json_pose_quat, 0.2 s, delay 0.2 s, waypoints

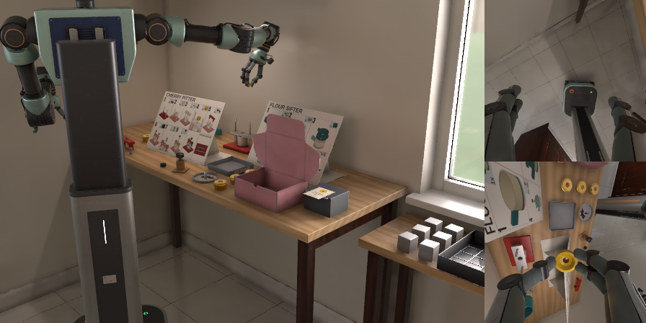R 350 -645 367, -8 41 -91, -54 75 39, 25, tips 0 -22 145, 12 20 146, -12 21 146. L 473 211 188, 0 0 -100, 0 -100 0, 126, tips 0 75 145, 12 -74 147, -12 -74 147. Base. Camera -1916 -116 796, 92 -20 -32, -22 -98 -1
{"right": {"position": [0.350, -0.645, 0.367], "rotation": [0.023, -0.282, 0.935, 0.214], "gripper": 0.025, "thumb": [0.000, -0.022, 0.145], "index": [0.012, 0.020, 0.146], "middle": [-0.012, 0.021, 0.146]}, "left": {"position": [0.473, 0.211, 0.188], "rotation": [0.000, -1.000, 0.000, 0.002], "gripper": 0.126, "thumb": [0.000, 0.075, 0.145], "index": [0.012, -0.074, 0.147], "middle": [-0.012, -0.074, 0.147]}, "base": [0.000, 0.000, 0.000]}

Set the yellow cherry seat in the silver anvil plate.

{"right": {"position": [0.350, -0.646, 0.367], "gripper": 0.010, "thumb": [0.000, -0.010, 0.141], "index": [0.012, 0.011, 0.143], "middle": [-0.012, 0.011, 0.143]}, "left": {"position": [0.472, 0.211, 0.189], "rotation": [0.000, -1.000, 0.000, 0.001]}, "base": [0.077, 0.002, 0.072]}
